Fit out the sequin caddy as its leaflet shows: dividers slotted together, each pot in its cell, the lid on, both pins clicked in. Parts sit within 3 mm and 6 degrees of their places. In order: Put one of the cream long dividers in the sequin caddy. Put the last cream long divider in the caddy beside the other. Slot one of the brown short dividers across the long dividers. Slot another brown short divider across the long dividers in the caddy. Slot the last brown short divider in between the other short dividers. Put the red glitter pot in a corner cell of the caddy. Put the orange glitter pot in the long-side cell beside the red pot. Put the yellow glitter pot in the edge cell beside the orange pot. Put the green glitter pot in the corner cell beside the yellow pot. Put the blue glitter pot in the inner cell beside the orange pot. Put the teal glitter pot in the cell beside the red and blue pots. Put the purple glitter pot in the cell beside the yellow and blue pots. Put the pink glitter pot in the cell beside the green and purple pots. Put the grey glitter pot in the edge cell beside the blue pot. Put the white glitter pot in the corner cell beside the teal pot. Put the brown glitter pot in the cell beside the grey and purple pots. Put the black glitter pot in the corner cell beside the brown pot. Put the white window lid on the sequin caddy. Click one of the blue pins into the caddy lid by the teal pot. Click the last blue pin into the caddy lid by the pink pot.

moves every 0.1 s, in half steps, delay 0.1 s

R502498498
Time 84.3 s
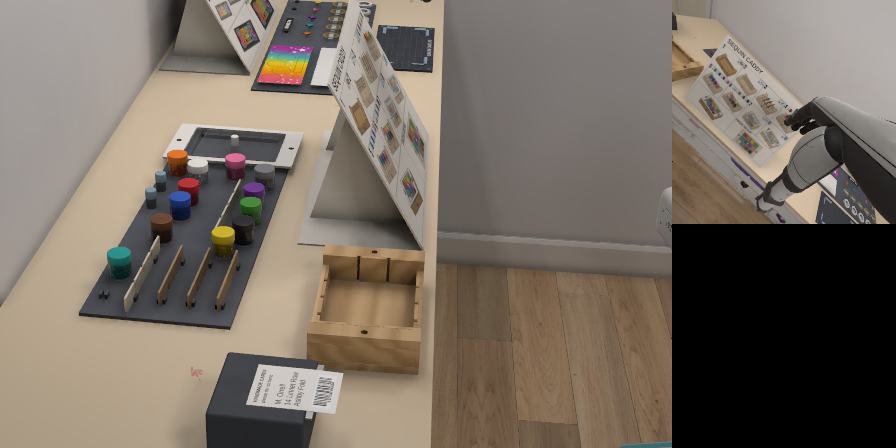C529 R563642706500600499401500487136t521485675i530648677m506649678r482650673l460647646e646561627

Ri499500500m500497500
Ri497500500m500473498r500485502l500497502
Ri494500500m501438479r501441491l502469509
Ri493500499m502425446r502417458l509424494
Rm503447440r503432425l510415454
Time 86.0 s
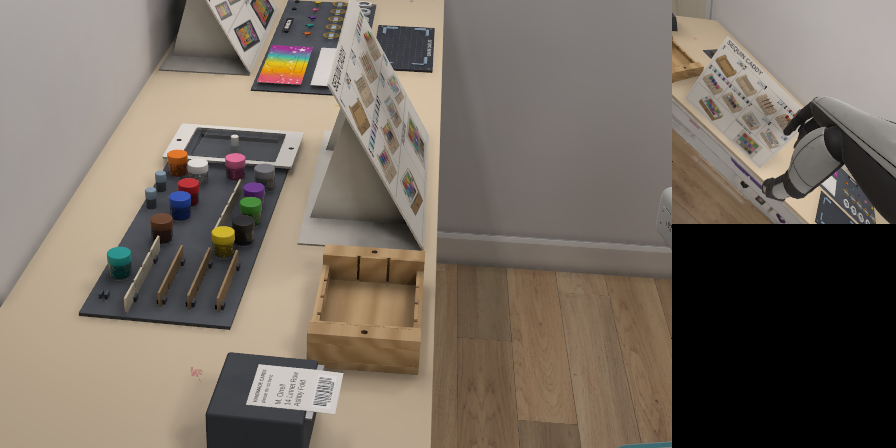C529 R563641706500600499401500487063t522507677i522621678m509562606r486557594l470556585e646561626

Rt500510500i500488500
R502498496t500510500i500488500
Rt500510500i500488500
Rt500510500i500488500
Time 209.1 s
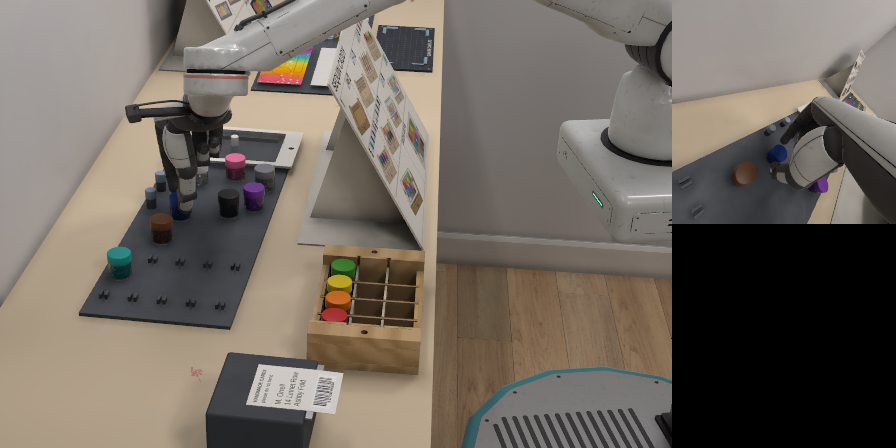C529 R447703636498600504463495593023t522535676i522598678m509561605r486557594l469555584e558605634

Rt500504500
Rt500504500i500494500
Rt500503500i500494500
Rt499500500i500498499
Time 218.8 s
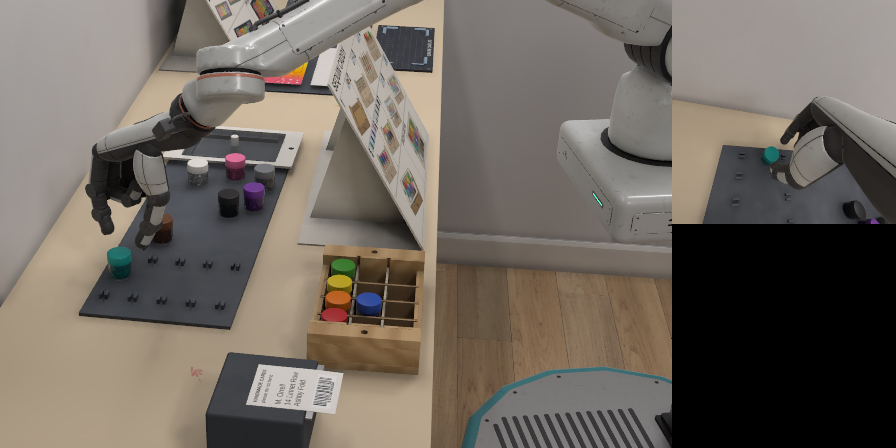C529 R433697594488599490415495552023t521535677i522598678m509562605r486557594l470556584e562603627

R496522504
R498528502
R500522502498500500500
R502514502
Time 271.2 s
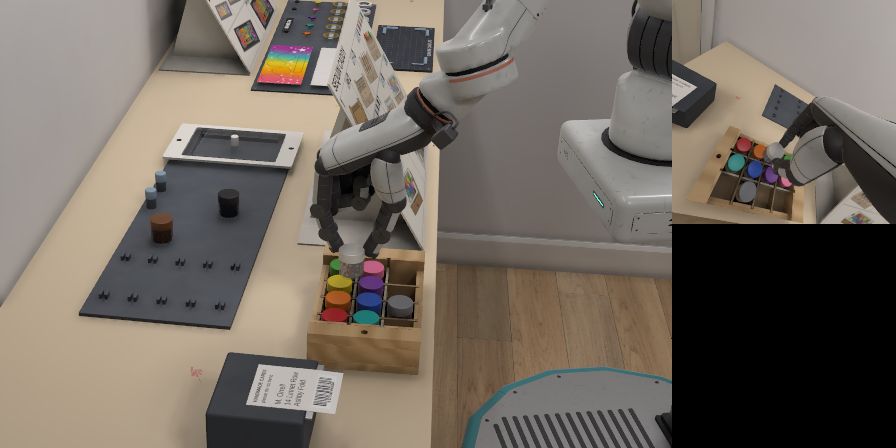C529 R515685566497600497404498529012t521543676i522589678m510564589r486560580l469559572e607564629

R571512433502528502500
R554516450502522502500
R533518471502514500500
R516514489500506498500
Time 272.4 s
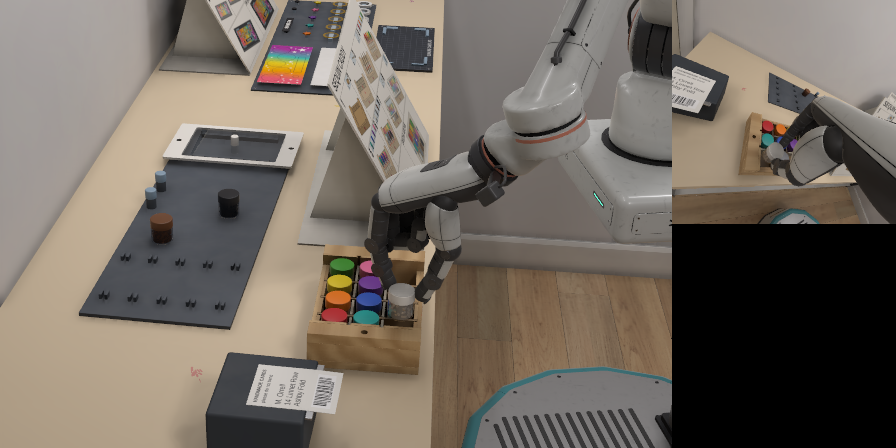C529 R529690552494600500413495548013t521542677i522590678m509563591r486560581l469558574e609570615

R500498504
R500498506
hold
hold
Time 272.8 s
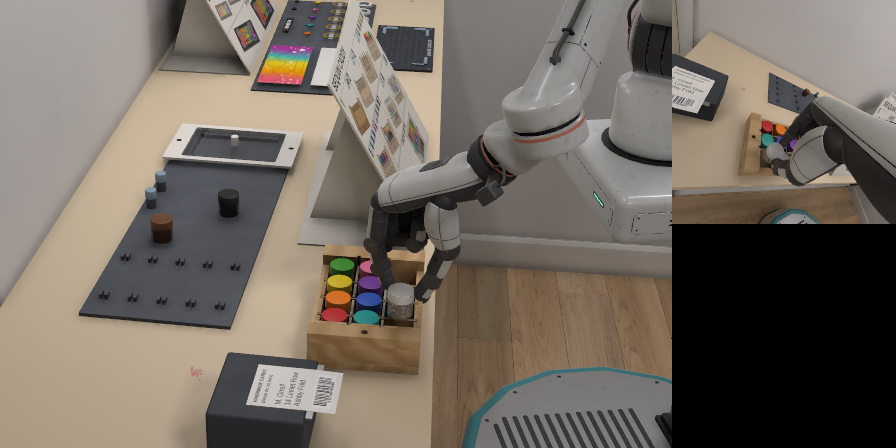C529 R529690553494600500412495548013t521542677i522590678m509563592r486560582l469558574e609570615

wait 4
R500504504t501504499i500495499m500500502r500499501l501500501
R500510506t501503499i500496499m500500503r500499502l501499502
R500522506m500500503r500499503l501499502
R500534504m500500503l500499502
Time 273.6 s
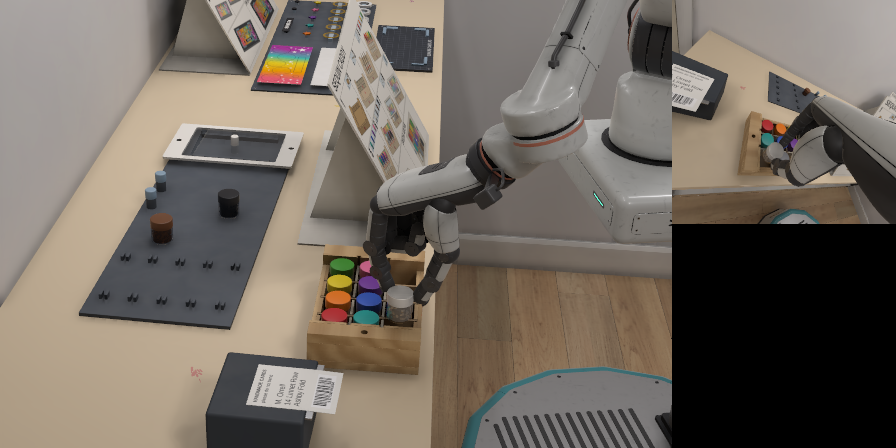C529 R529692553494600500413495548013t522542676i522590678m509563594r486559583l470557576e609570614

R500540502
R500540502
R500528502498502500500
R502514502
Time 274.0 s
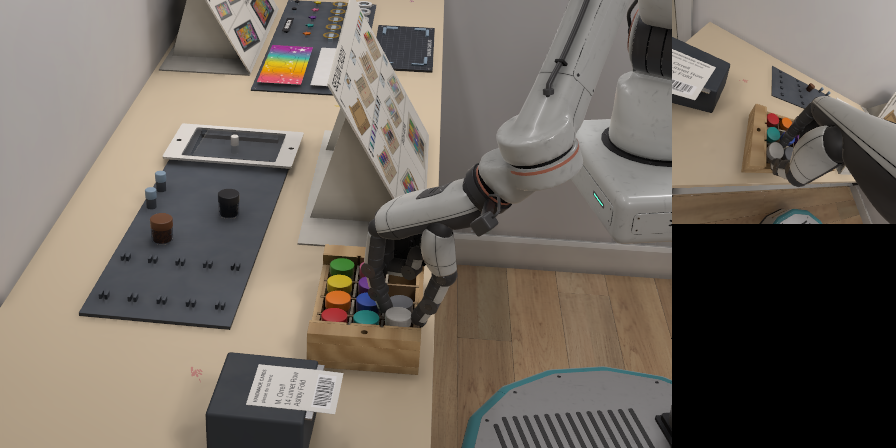C529 R529701553494600500413495548013t522542676i522590678m509562596r486559585l469557577e606573611

R502502502
Rm500500501r500500501l501500501
hold
Rm500500502
R500498502t500502500r500500501
hold
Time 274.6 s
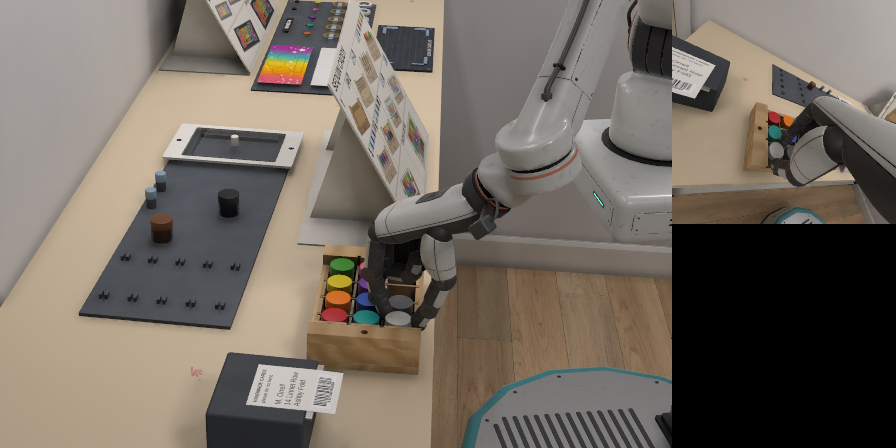C529 R529701553495600499413496549012t521542676i522590678m509562596r486559586l470557578e606574611

hold
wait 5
Ri500497499
Rt500501500i500498500
Rt500499500i500501500
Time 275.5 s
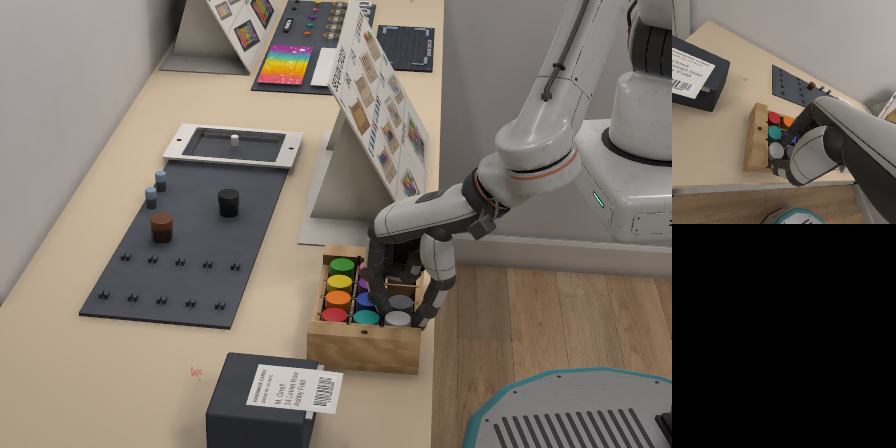C529 R528701553495600500413495549013t521542676i522590678m509562597r486559587l470557578e606574611

hold
Rt500498500i500501500
Rt500497500i500502500
hold
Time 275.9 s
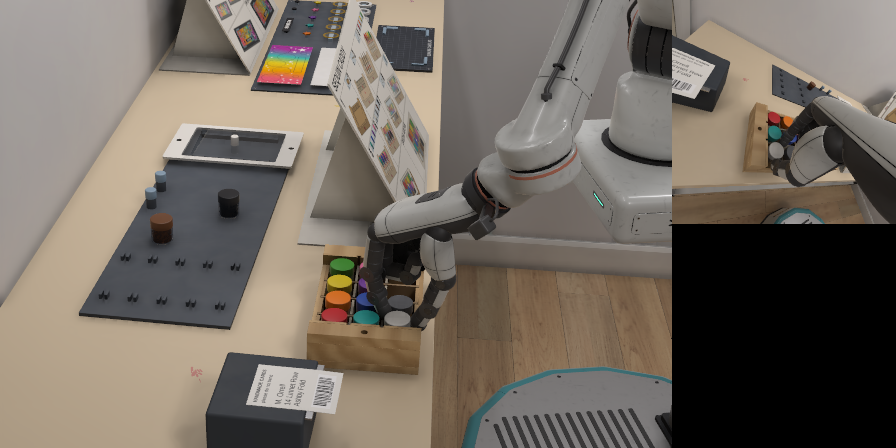C529 R528701553495600500413495549014t521542676i522592678m509562598r486559587l470557578e606574611

Rt500497500
Rt500497501
hold
Rt500497501
R502494502t500497500
R502488502t500497500
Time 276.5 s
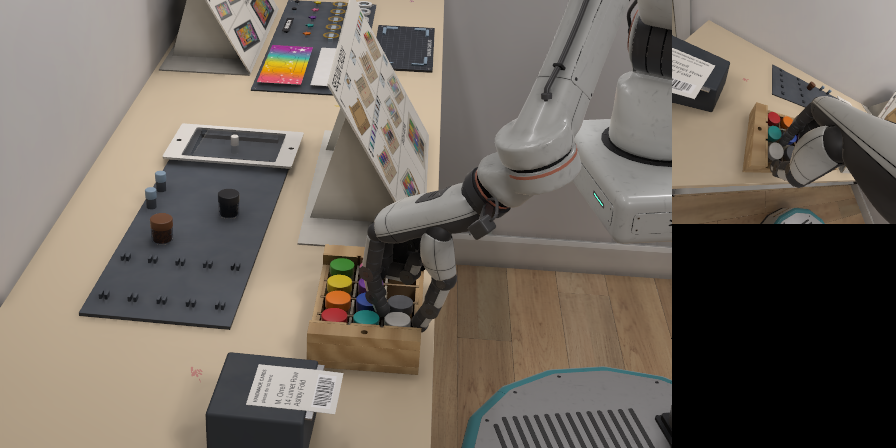C529 R528701553494600500413495549017t521539677i522594678m509562598r486559587l470557578e606574611

R502482502t500500499m500500502r500499502l500499502
R502476502t500502500m500499504r500498504l500499503
R502480502m500499505r500498504l501499503
Rm500500503r500500503l501500502
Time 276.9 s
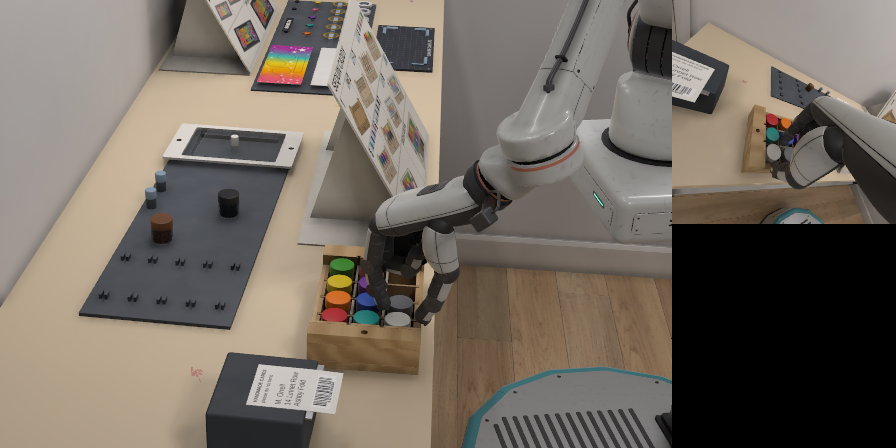C529 R529698553494600500413495549019t521538676i522594678m509562600r486558589l469556580e607573612

Rm500500503r500500503l500500503
R500498502m499501503
Rl500500502
R498492504t500496500i499503500
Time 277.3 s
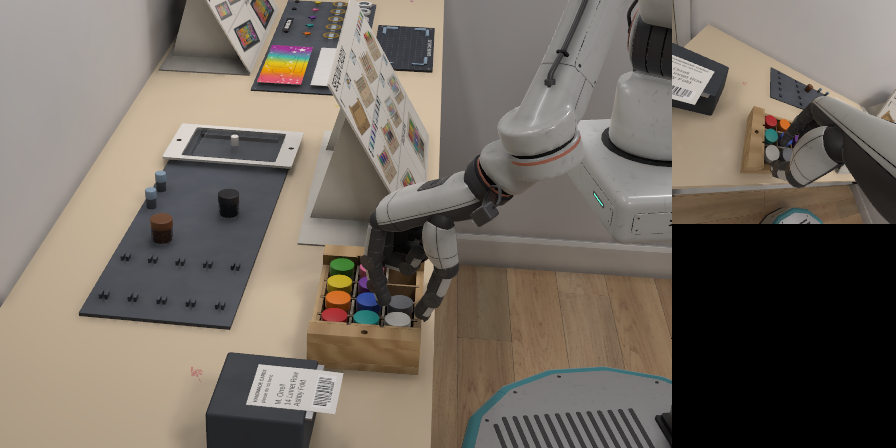C529 R529697553494600500413495549017t521539677i522594678m509561604r486557593l469555584e607572612

R496484504r500500501
R485478515t500497500
R465476529500502500500
R442484548
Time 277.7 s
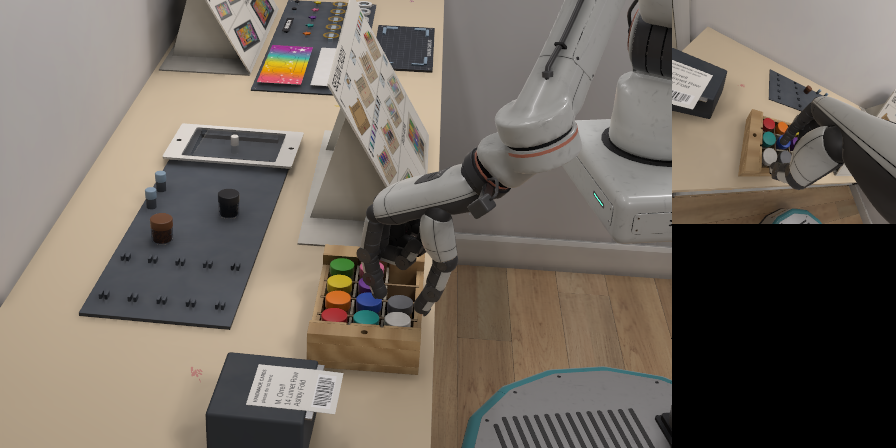C529 R527694554494600500413495549023t521535677i521596679m508562605r486557594l470555584e607571614

R422494561500504500500
R415500567502506500500i500501500
R411502568502506500500
R411502570500506502500i501501500
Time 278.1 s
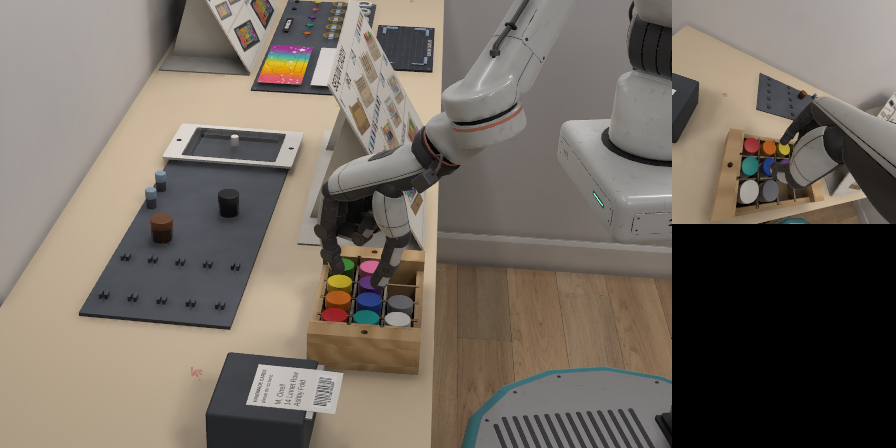C529 R512693566495600500414496551023t521535677i521597678m508562605r486557594l470555584e601571618

R413504571500506502500
R413502569
R411502569502504502500
R411502570502506502500
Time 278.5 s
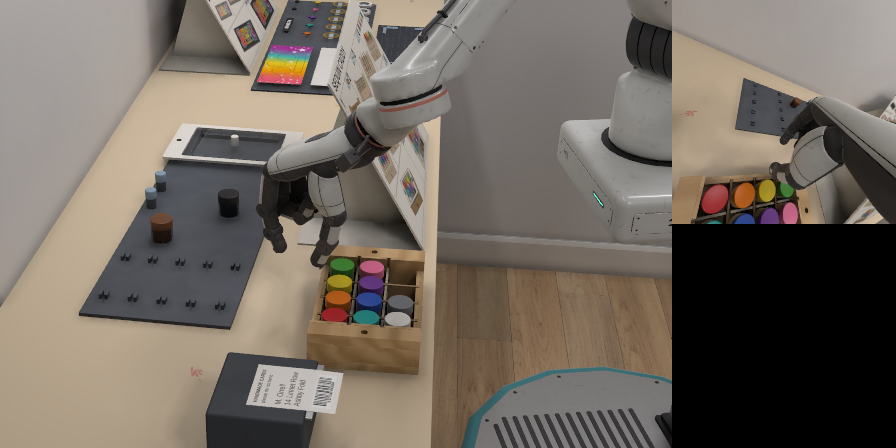C529 R492694581496600501416497554023t521535677i523597679m508562605r486557594l470555584e592574622

R413502569500506502500
R411502570500506504500i499500500
R411502570500506504500
R411502570502506502500
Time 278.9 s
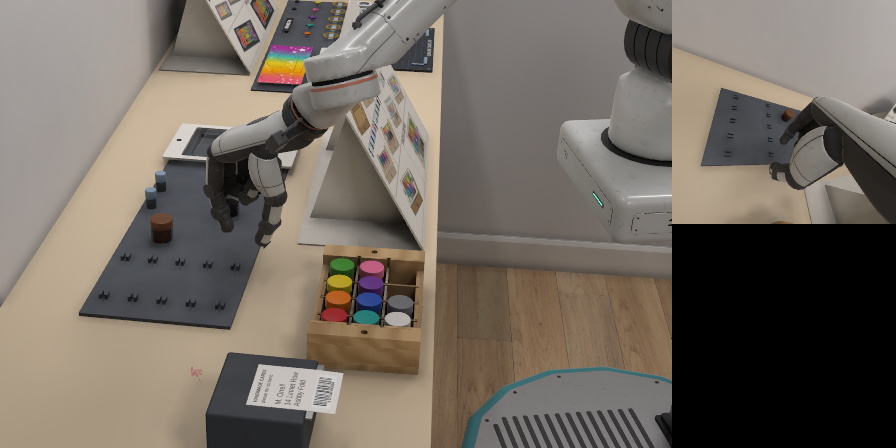C529 R473694595497600502418497558023t521535677i523597679m508562605r486557594l470555584e582580626

R411502570
R416504565500504504500
R422504561500506504500
R440504546
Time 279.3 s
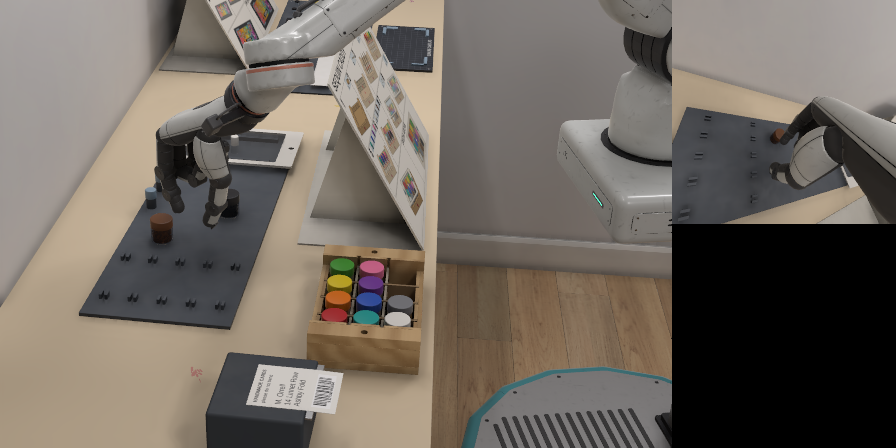C529 R453696610497600502420497560023t521535677i522597679m508562605r486557594l470555584e571588630

R467504527
R486502513
R494500506500502502500
R496500504
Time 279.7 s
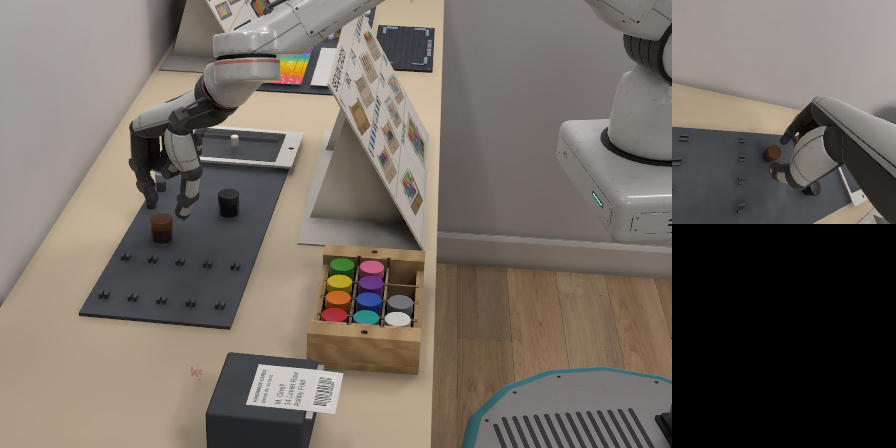C529 R444697617497600502421496562023t521535677i522597679m508562605r486557594l470555584e566594632

hold
hold
hold
hold
hold
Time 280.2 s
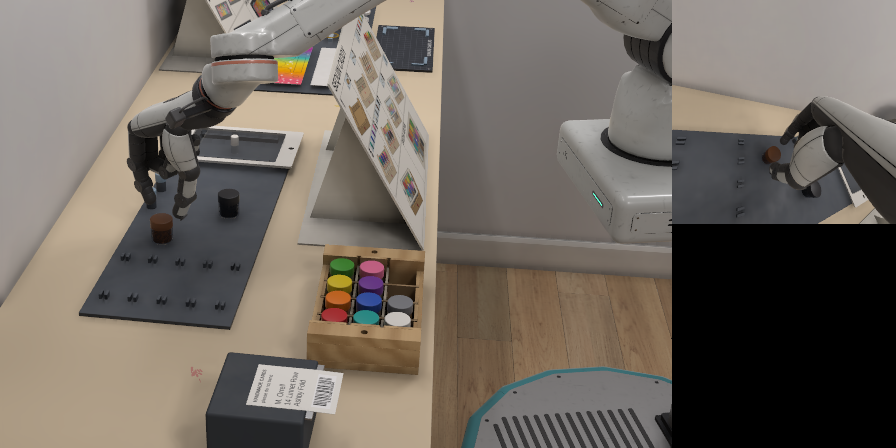C529 R444697617496600502422496562023t521535677i522597679m508562605r486557594l470555584e565594632

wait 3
R500502508
R498506512500498500500
R498520512
R500530508
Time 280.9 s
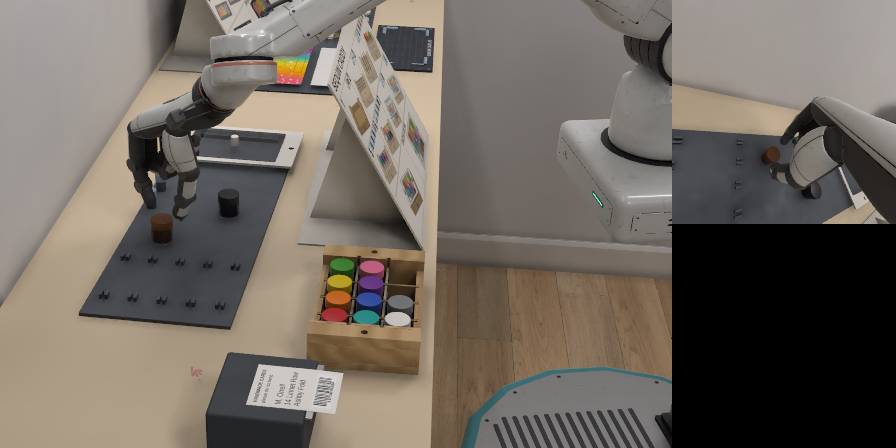C529 R443698619497600503422496562023t521535677i522597679m508562605r486557594l470555584e565595633

R502528504
R502516502
hold
hold
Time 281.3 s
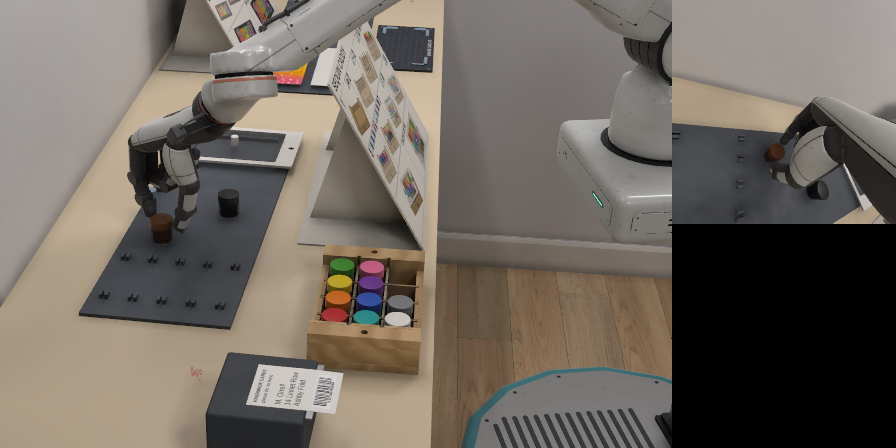C529 R443704619497600503421496562023t521535677i522597679m508562605r486557594l470555584e563597632

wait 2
R502500502t500503500i499496500
Rt500506500i499494500
Ri500493500
Rt500505500i501492499
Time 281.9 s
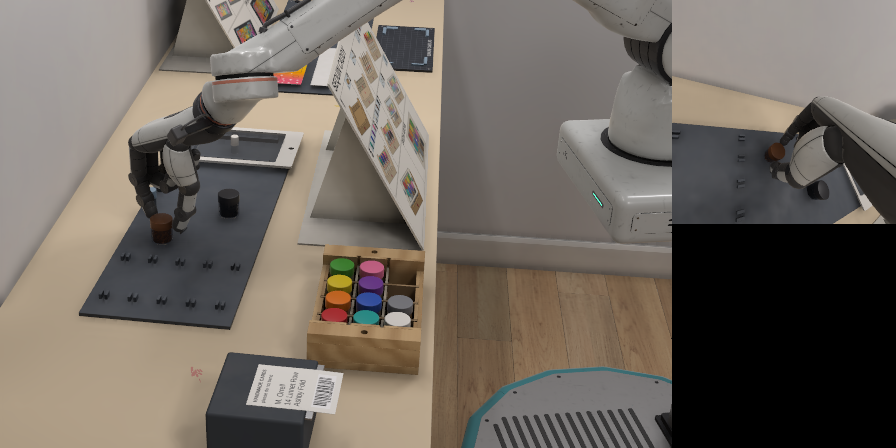C529 R443704619496600503421496562019t521538677i521594679m508562605r486557594l470555584e563597632

R500496502t500505500i500492499
Rt501503499i500495499r500500499
R502496502t501508498i501493498m500500497r499501497l501500498
R502494502t501512497i501489497m500500495r500500496l501501496
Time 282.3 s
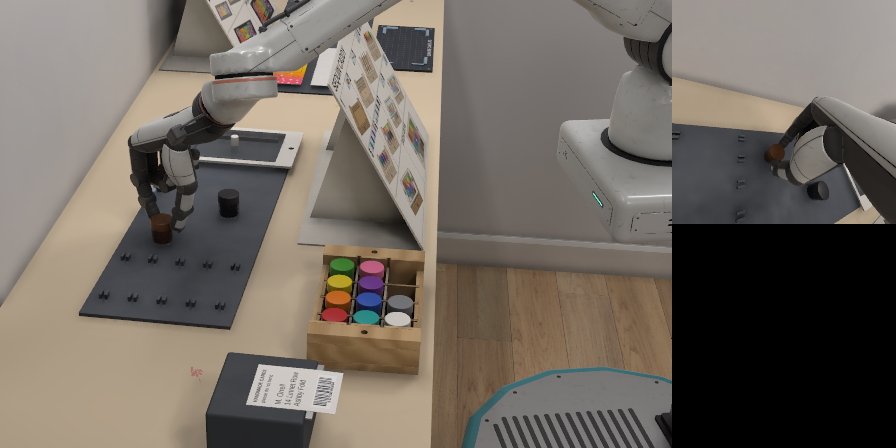C529 R443704619497600503421496562014t521540677i522590679m508562605r486557594l470555584e563597632

R502486500t501512497i501489497r500500496
R504476500t501514497i502488497m500500495r500500496l501501496
R514464495m500500496r500500496l501501497
R530460489i502487497m500500496r500501496l501501497
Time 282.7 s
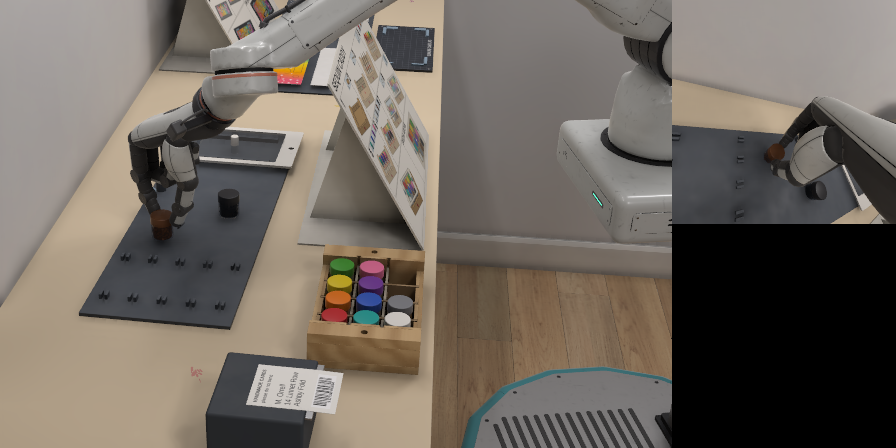C529 R443701619496600502421496562013t521541677i522589678m509563600r486557589l470557580e564596633

R555466474500502500500i501487496m500500496r500501496l500501497
R575476463500504500500m500500496r499501496l500500497
R588484455m500500496r499501496l500501497
R594488452500502498500m500500496l500501497
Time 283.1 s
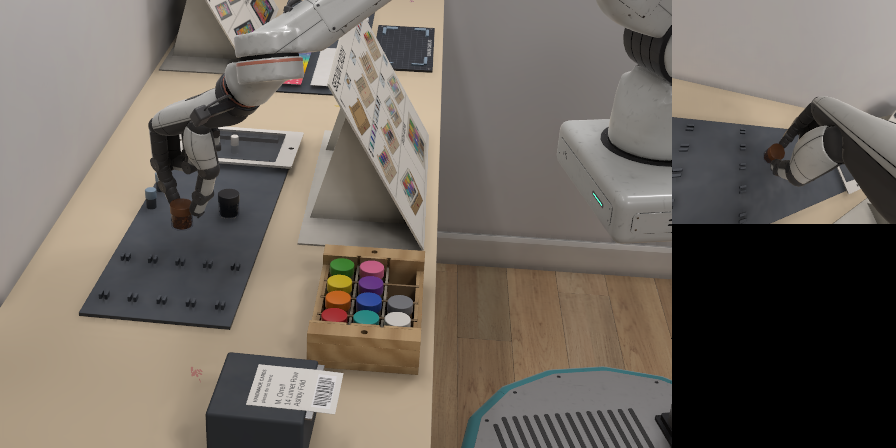C529 R454694614495600502422495563013t521541677i522589678m509563595r486558584l470558576e572587631

R596492452500504498500m500501496r500502498
R596492452
R596490452500504498500m500501498r500502498l500501499
R596490452
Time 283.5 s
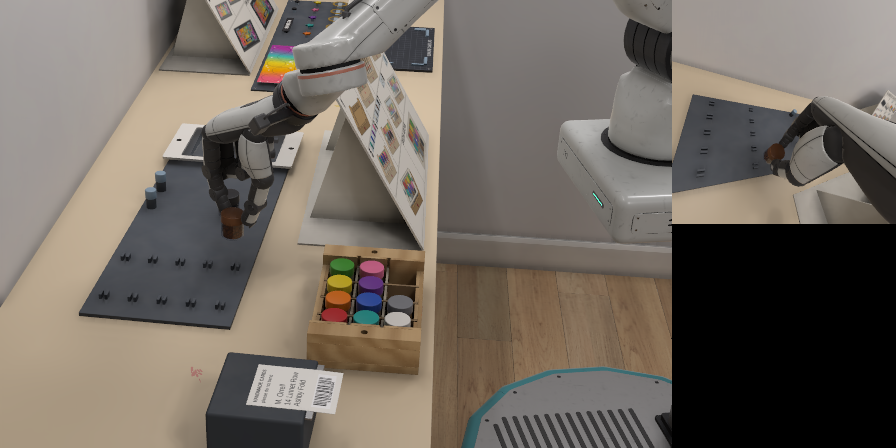C529 R474692603495600502424494564014t521541677i522589678m509564590r486560581l469559573e583577628

R596492452500504496500
R598492452
R596490452498502498500
R594490452498504498500
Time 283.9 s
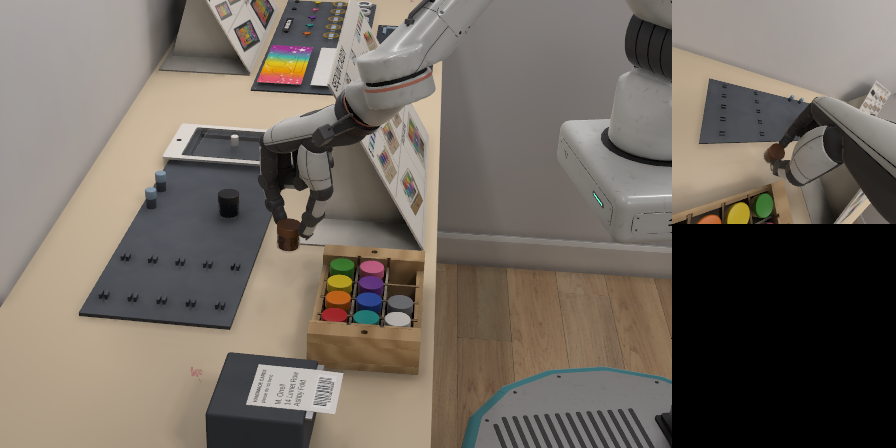C529 R494690592495600503425494566014t521541677i522589678m509564589r486561579l469560572e594571626

R596490452
R596490452500504496500
R596492452
R590494454500502498500
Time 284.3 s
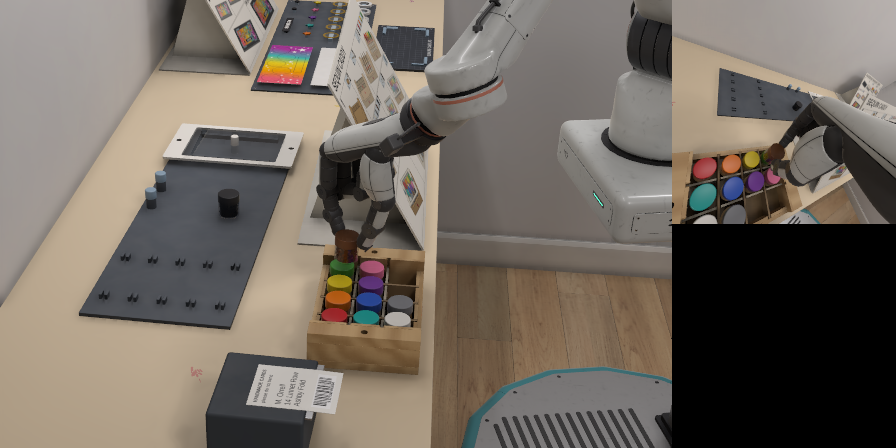C529 R515688582494600502427494568014t521541677i522589678m509564589r486561579l469560572e604567624

R571502467500502498500
R547508478
R524512489
R508510496
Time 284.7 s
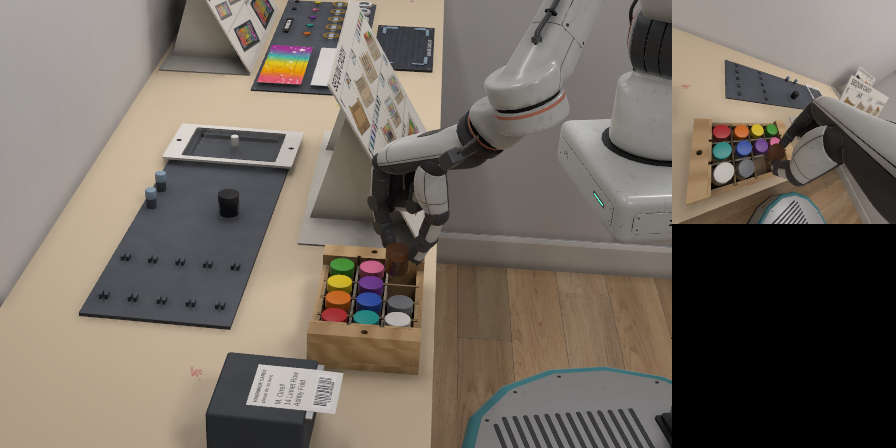C529 R530688574494600503428494569014t521541677i522589678m509564589r486561579l469560572e610566622

R502506500
R502502502498500498500
hold
hold
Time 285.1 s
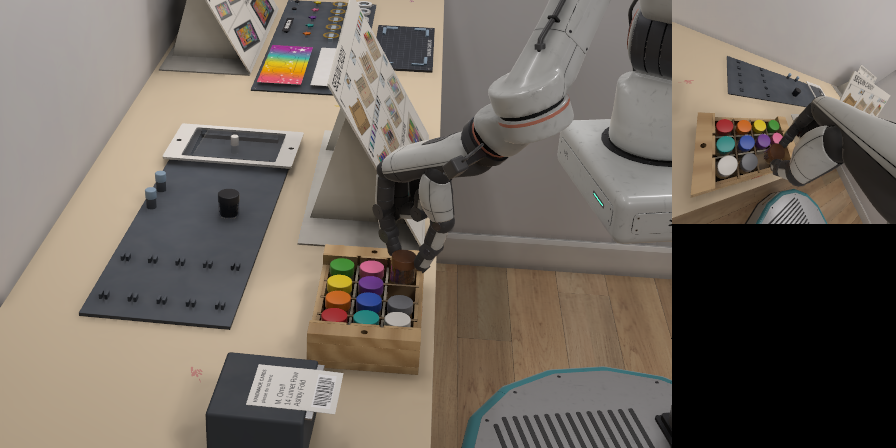C529 R531690573495600502428495569014t521541677i522589678m509564589r486561579l469560572e609566621

R500498502
hold
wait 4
R500504502t501511497i502490497
R500510502t500509498i501492498
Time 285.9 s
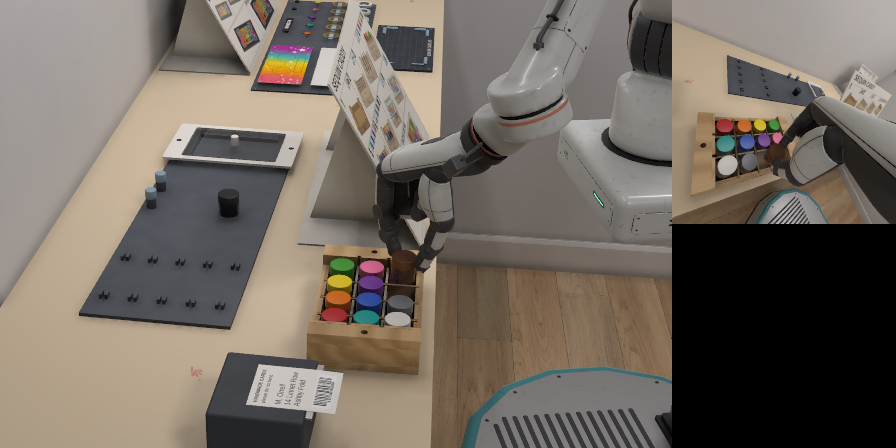C529 R531690573495600502428495569014t521541677i522589678m509564589r486561579l469560572e609566621

R500522502t500508498i501493498
R500532504t501507499i501494499m500499502r500500501l501499501
R500538504t501506499m500499503r500500502l501499502
R500536502t501505499i501494499m500499504r500499503l501499503
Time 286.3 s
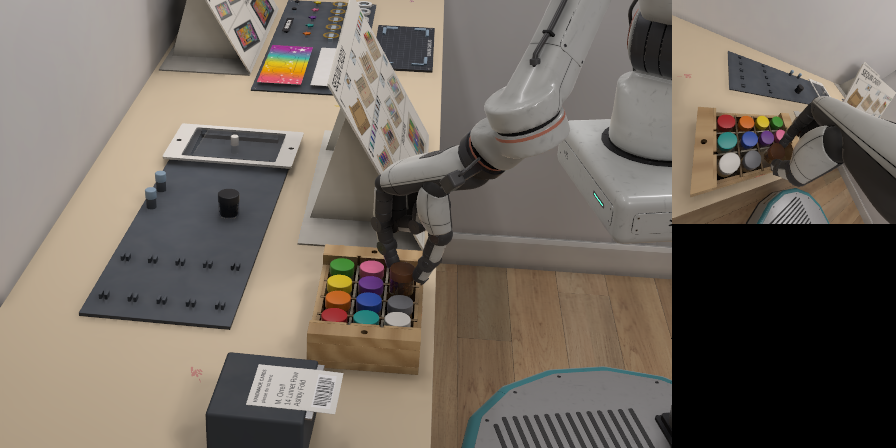C529 R531696573495600502428495569014t521541677i522590679m509563590r486560580l469559573e608568619

R502526502m500499504r500499503l501499503
R502512502i500494499r500499503
R502504502i500495499m500500503l501499502
Rr500499502
